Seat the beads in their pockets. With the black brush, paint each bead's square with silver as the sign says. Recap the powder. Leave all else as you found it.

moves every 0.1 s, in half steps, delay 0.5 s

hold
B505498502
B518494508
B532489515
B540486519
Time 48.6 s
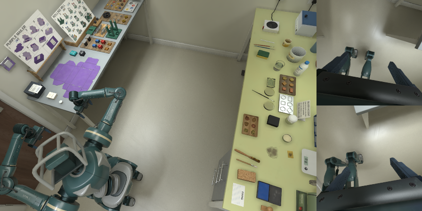C563 R340813406500600499535501593110e412776418 L283796345500600500536500593110e276755271

B538487518
B525491512
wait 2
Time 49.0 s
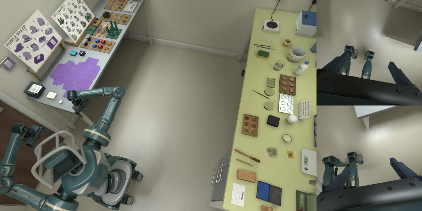C563 R332813410500600499533501594110e403776424 L276795348500600500534500594110e271755274

hold
hold
hold
hold
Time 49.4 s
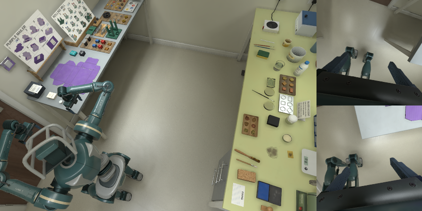C563 R317813417501600499530501595110e388776433 L264796353500600500530500595110e262755278

hold
R499500502
R496500505499506502500
R489502509495512503500e496516505
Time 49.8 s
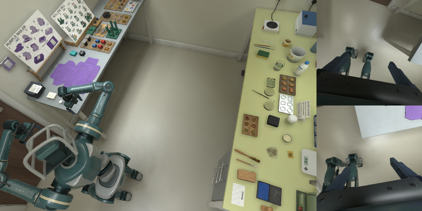C563 R318813416501600499530501595110e389776432 L265796352500600500531500595110e263755278

R483502514493520505500e488526508
R475504521490526505500e482532511
R466504524488532505500e478536513
R461506527486538504500e470536514
R454508529486542501500
R448508527486544501500e451538514
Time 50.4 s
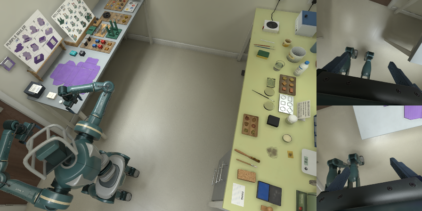C563 R317813418499600497536504593110e388779433 L265796352500600500531500595110e263755278

R441508526487544500500e446528512 Le500500500
R435506524488544495500e437522512
R427500522491546492500e423514511
R428498517496546489500e424502506
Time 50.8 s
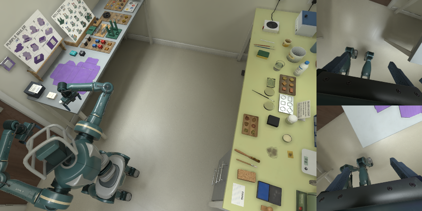C563 R309815423494599488559513580110e381787436 L265796352500600500531500595110e263755278

R432492516499544489500e425490502
R436484514502542488500e428480499
R441480513508540488500e433472493 Le500498500
R444474513512540489500e438466489
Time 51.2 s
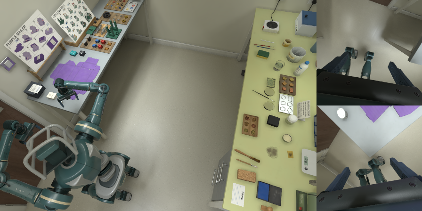C563 R296816429491598481582518555110e367792439 L265796352500600500531500595110e263755278

R453468512512536492500e449464489
R464466511514532493500e454464487
R471468512512528495500e466466487
R478472510511524496500e478470489
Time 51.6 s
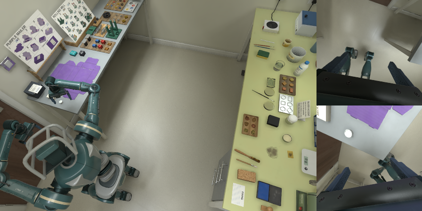C563 R281814432495599484596509525110e351788438 L265796352500600500531500595110e262754278

R484476507510518498500e479476490
R490486505506512500500e487486494
hold
hold
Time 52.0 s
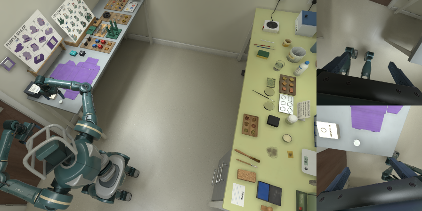C563 R271807435499600494600501499110e340780435 L265796352500600500531500595110e263755278

R500500500
hold
R500500500500500500460
R497508503500500500460
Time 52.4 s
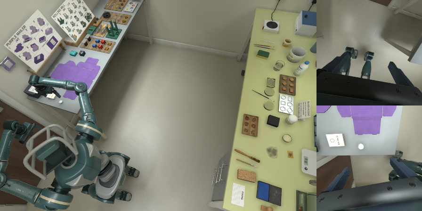C563 R268803436500600500599500486110e337777434 L265796352500600500531500595110e263755278

R491518508500500500460e498492499
R479540516500500500460e494498498
R467562527502500501460
R461580530501500498460
R464584527500498500465
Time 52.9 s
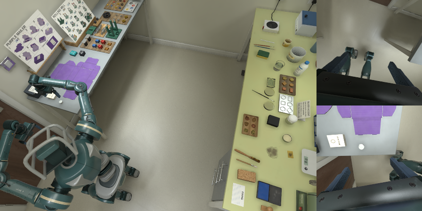C563 R268803436500600500599500486103e337777434 L265796352500600500531500595110e263755278

R476570519
R489546509502500501500
R497526503
hold
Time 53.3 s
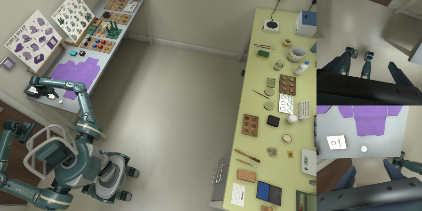C563 R263813441500600500599500486067e334779433 L265796352500600500531500595110e263755278

hold
hold
hold
R500502500
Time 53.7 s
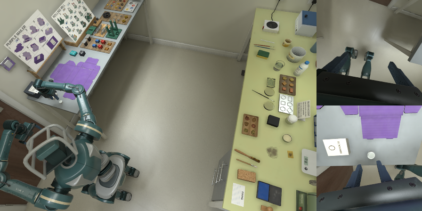C563 R258827444500600500599500487037e332783433 L265796352500600500531500595110e263755278

R503510500
R506522502
R509538505
R510548506
R509544505
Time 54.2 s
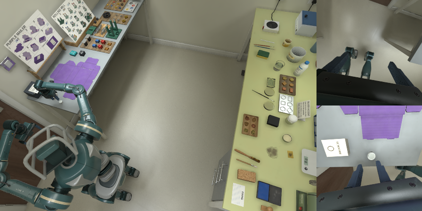C563 R258827444500600500599500487037e332783433 L265796352500600500531500595110e263755278

R505534504
R502524501
R502518501
R500510500
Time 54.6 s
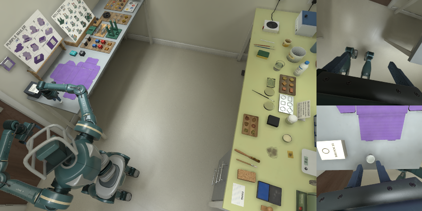C563 R260835445500600500599500487037e334786434 L265796352500600500531500595110e263755278

hold
R500500500
R500500500500500500496
hold
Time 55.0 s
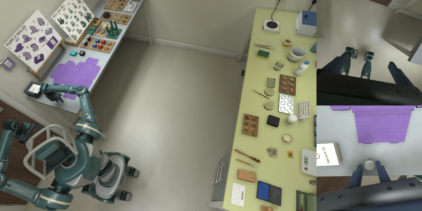C563 R261841445500600500599500487037e335789434 L265796352500600500531500595110e263755278

R500500500500500500496
hold
R500500500500500500496
hold
R500500500500500500496
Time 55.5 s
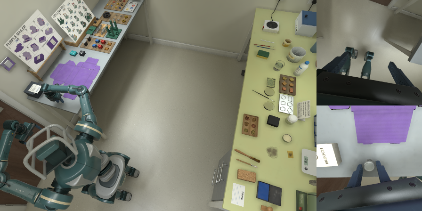C563 R261841445500600500599500487033e335789434 L265796352500600500531500595110e263755278

hold
R500500500500500500496
hold
hold
